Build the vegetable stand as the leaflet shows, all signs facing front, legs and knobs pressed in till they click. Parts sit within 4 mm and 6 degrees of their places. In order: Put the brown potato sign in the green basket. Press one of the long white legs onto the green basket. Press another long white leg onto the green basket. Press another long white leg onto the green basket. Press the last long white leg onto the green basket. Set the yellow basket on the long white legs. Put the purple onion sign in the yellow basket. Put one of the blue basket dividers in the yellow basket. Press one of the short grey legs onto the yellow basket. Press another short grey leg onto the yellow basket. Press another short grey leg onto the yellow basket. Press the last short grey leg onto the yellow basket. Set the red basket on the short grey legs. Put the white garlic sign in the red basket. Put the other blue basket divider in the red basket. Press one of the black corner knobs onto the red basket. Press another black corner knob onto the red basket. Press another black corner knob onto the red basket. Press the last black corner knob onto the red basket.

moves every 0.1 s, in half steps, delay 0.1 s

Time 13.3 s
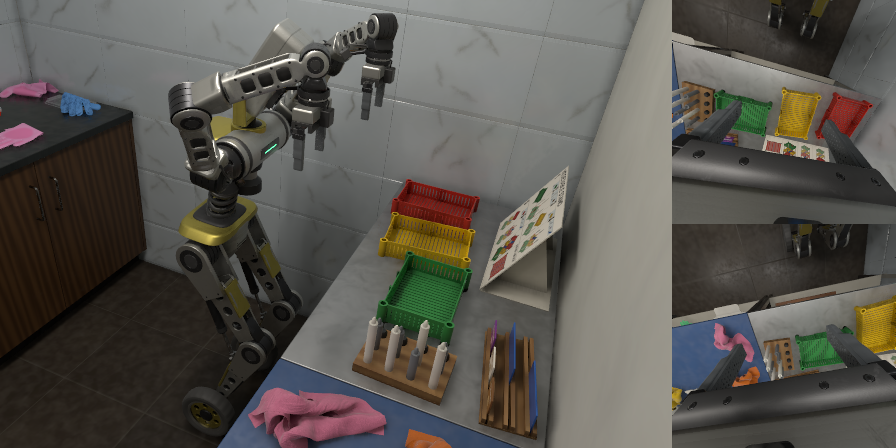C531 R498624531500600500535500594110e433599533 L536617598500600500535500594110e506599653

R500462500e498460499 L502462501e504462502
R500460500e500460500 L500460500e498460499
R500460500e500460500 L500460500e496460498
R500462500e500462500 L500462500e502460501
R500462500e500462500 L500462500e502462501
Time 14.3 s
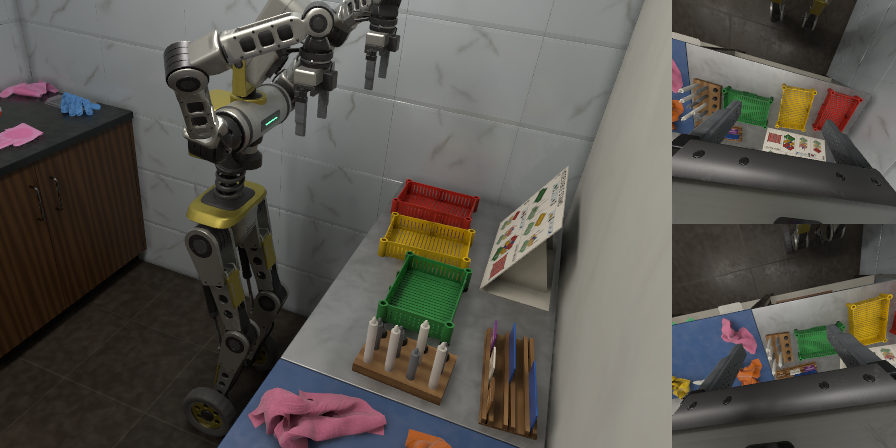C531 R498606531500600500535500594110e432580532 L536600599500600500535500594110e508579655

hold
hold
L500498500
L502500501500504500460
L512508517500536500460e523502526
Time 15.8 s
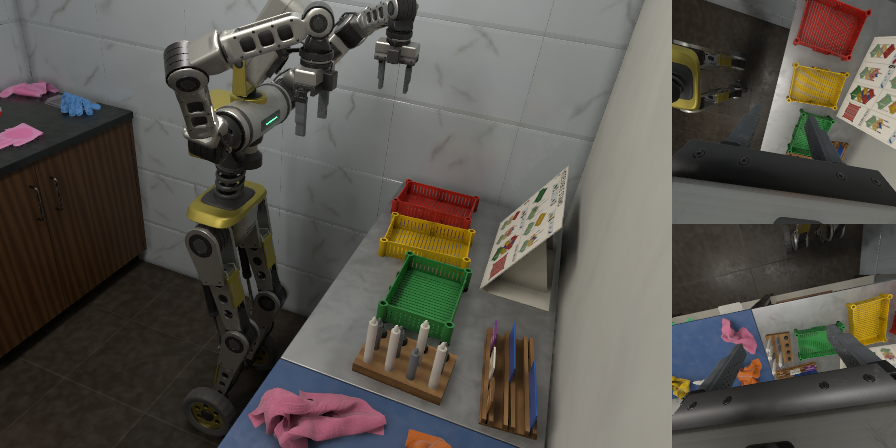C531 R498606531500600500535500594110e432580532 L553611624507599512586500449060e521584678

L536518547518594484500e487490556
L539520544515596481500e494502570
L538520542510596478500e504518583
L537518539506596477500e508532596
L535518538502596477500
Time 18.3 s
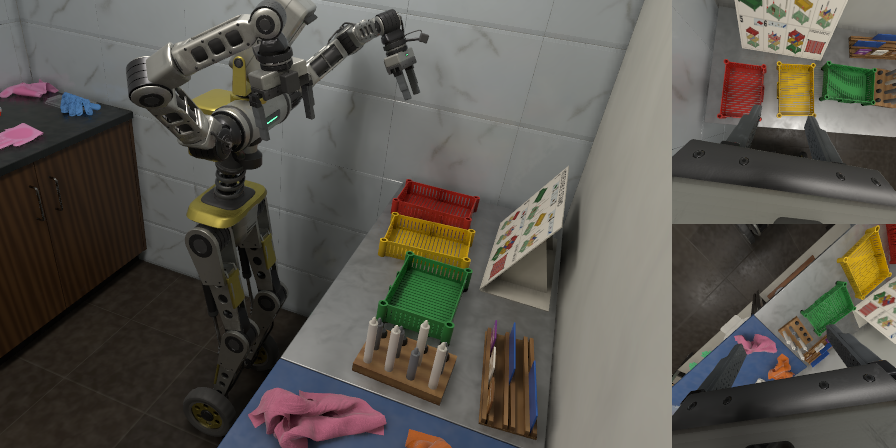C531 R484604518525597507577476560110e411590526 L569620642544587476452500412060e523601719

R469512472522546481500
R475516473526546481500
R480520477531544481500
R488522483535542481500
R496522489536540484500
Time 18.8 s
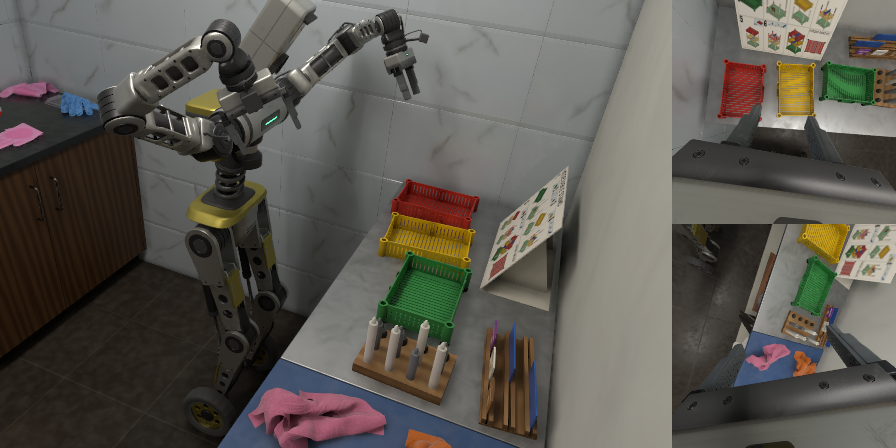C531 R478609511547587517586451513110e399606520 L569620642544587476452500412060e523601718

R503522497540538485500e486570474
R515520505542534486500e496574470
R525518514543530489500e511574467
R531514523544524491500e521566470
R538506533545520494500e529560471
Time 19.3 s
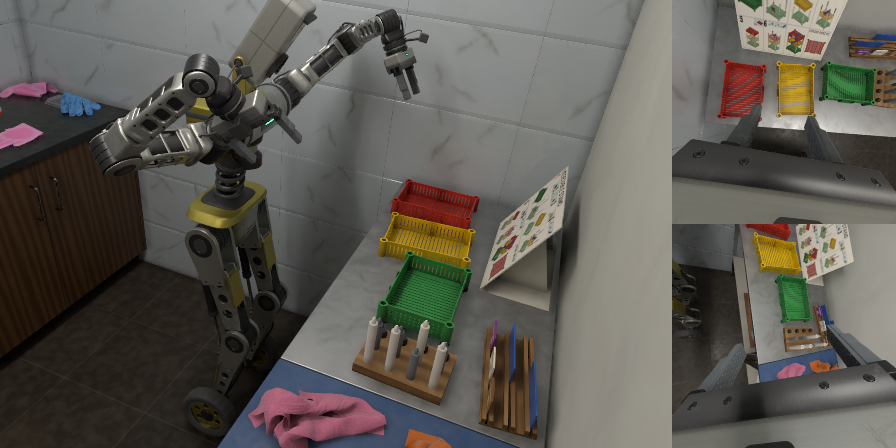C531 R482614513563572530578445470110e398622513 L569620642544587476452500412060e523601718

R543498544541516497500e539550472
R546492552540512499500e546542471
R545486560537508502500e554536474
R544482571533506504500e561526477
R542492581530502512500e564514481 Le500500500
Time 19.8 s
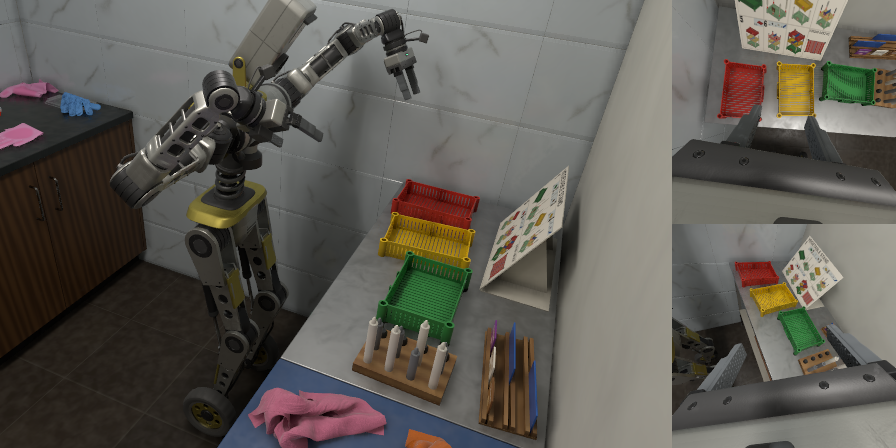C531 R495612529568556548572464441110e413637505 L569620642544586476452500412060e523600718

R541508592524498520500e568504487
R536522604515498529500e576494489
R528528606508498530500e576482493
R518528601502500529500e568480496
R510530593498502528500e559470501
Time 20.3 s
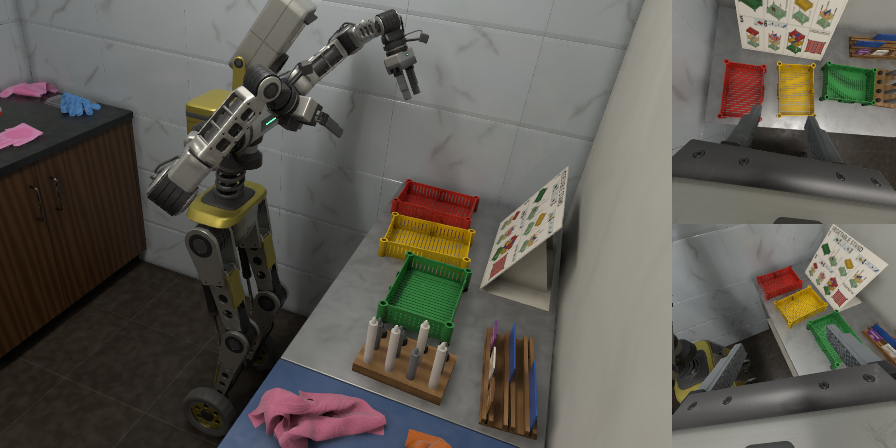C531 R504617557552565555578490438110e433635502 L569620642544587476452500412060e523601718

R504530583495504524500e555468505
R499530574492506523500e551466508
R494530566489506519500e542466508
R493530554488506516500e536462512
R491528544489506515500e530466512
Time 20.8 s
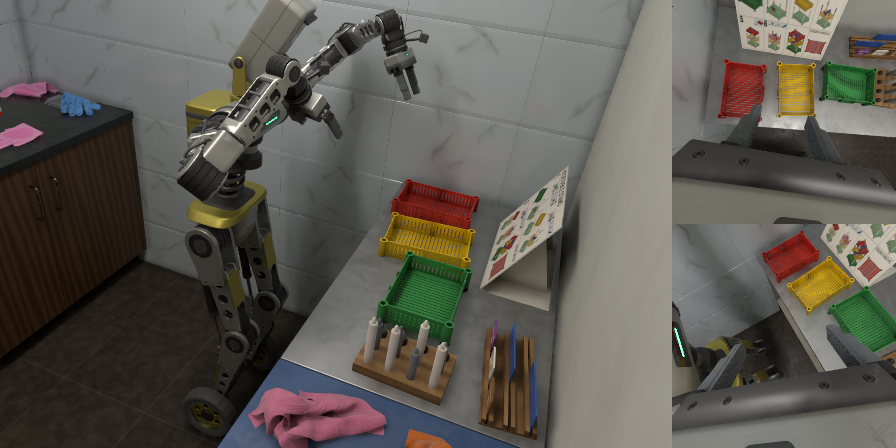C531 R503626576540579546576500435110e446625504 L569620642544587476452500412060e523601718

R492524536491506511500e525472512
R494520528490506507500e520478509
R493516519491506505500e514480509
R494512513494504504500e508484506
R496508509497502503500e505490504
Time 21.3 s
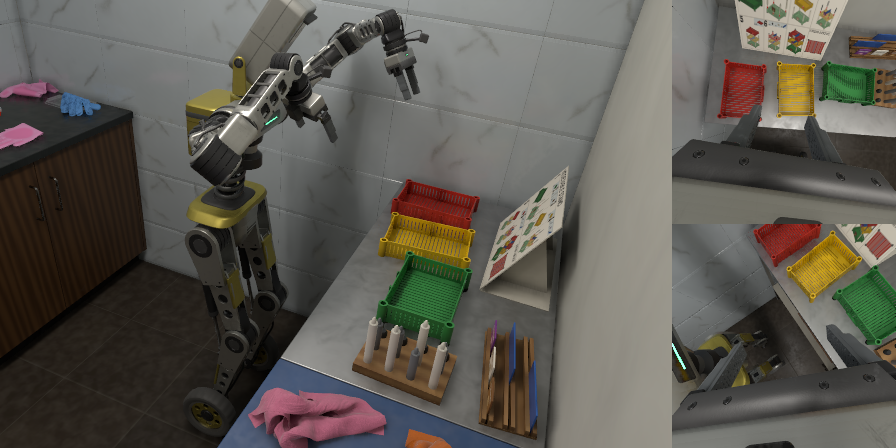C531 R501631583537585538572500430110e451619507 L569620642544587476452500412060e523601718

R498504504499502502500
hold
L500498500
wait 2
B500500498
B500500491
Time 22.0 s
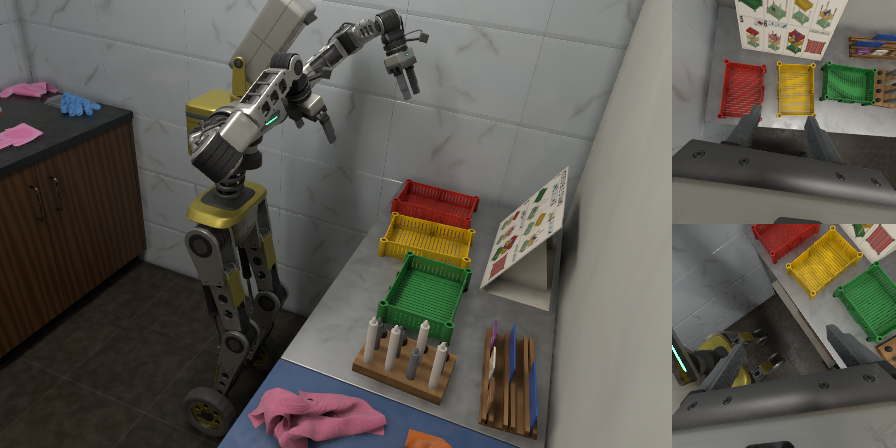C531 R501632584536586537571500430110e451618507 L569620642544587476452500412060e523601718

B500500482
B500500472
B500500464
L501500498 B500500456
B500500449
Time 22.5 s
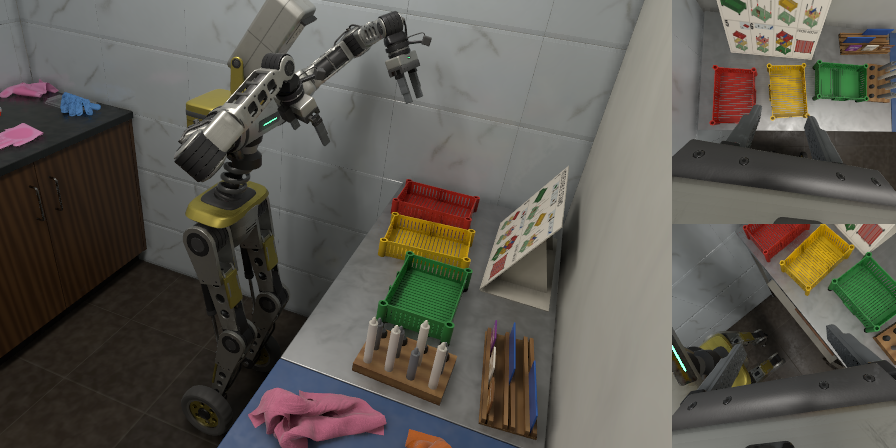C531 R496632578540586533564500423110e436618507 L570620630541587472444500417060e532601708

L499500497 B500500442
R498500499 B500500436
B500500431
B500500427
B500500424
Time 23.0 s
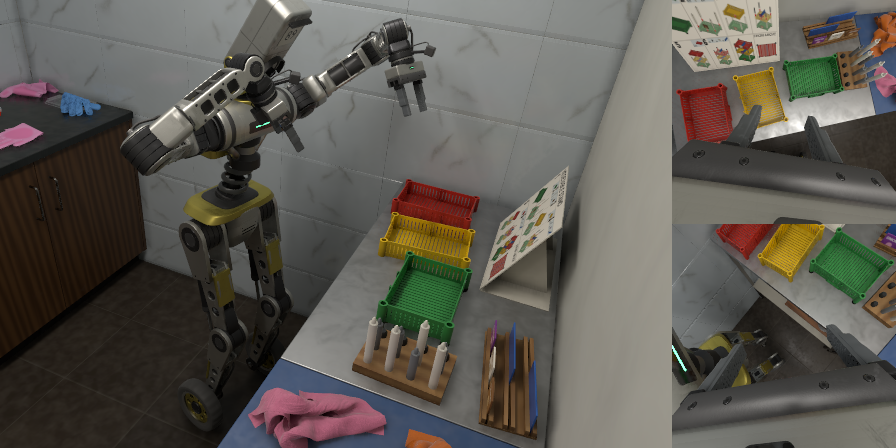C531 R483632568546586524546500411110e412618510 L566620602534587464427500431060e545600689

B500500421
B500500420
L498500499 B500500420
B500500421
L500500500 B500500423
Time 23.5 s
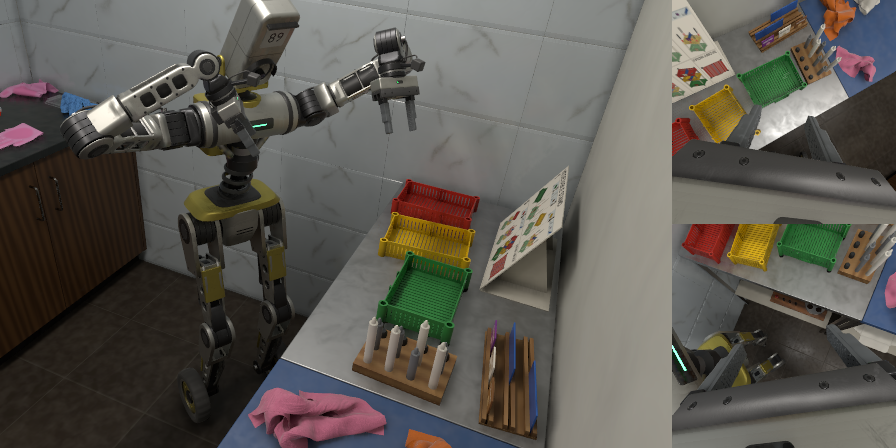C531 R459632558551586507514500401110e370618529 L549620563521587454409500459060e559600648

B500500426
R500500500 B500500430
B500500435
B500500441
B500500448
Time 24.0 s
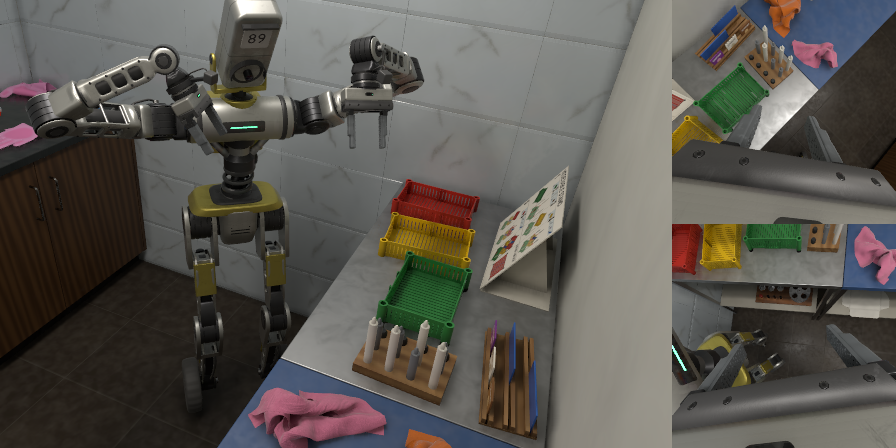C531 R438632556551586493487500401110e345618551 L526620536508587451401500485060e559600617

L502500501 B500500455
B500500462
B500500470
L502500501 B500500479
R503500499 B500500489
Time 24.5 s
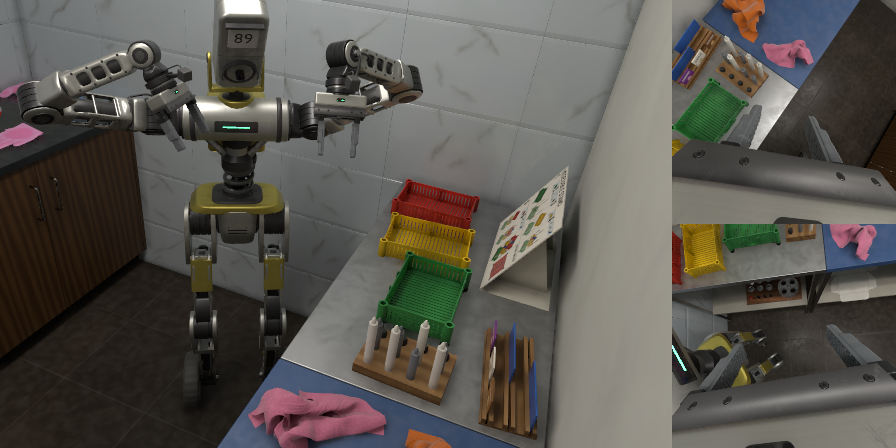C531 R427632557550586486473500404110e336618563 L512620525500587450400500499060e556601603

B502500497
L502500501 B512500500
B528500500
B542500499
B551500499
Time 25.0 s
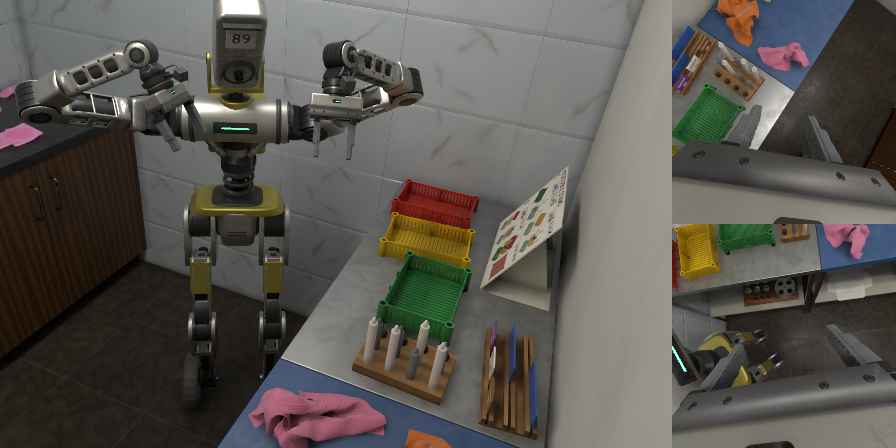C531 R427631550549586485471500404110e337618555 L511620517499586449400500501060e557601590

B554500499
B550500500
B542500500
B529500500
B513500500
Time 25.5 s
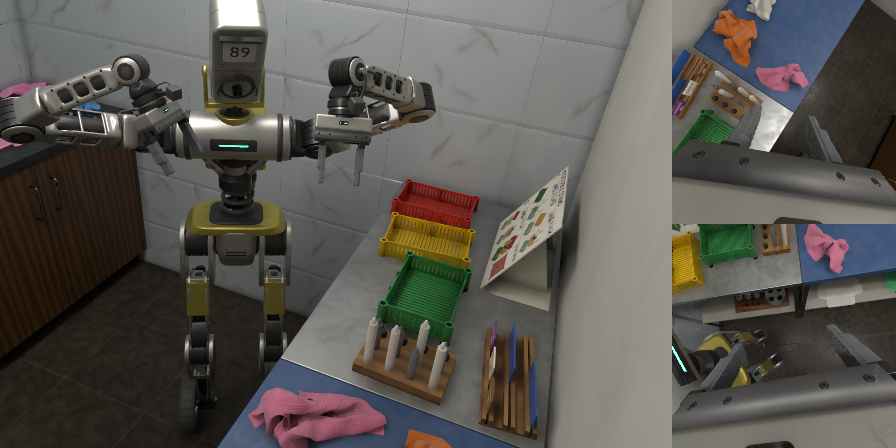C531 R431632522549586485471500404110e340618530 L514621489499587450400500502060e560601565

hold
B499500500
hold
B503500500
B505500499
